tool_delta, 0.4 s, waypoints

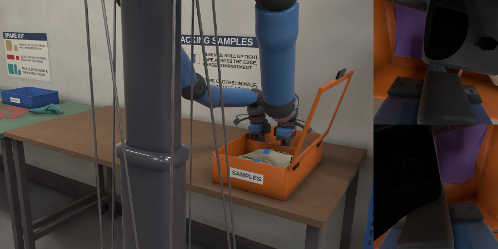R 392 515 1408, 3 100 7, 56 -8 82, 4. L 310 515 1463, 18 98 0, -54 10 -83, 3. Base. Camera 560, 0 27 96, 100 0 0

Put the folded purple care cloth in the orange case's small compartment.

R499499500501500500515 L500500500499500500515 B500500500
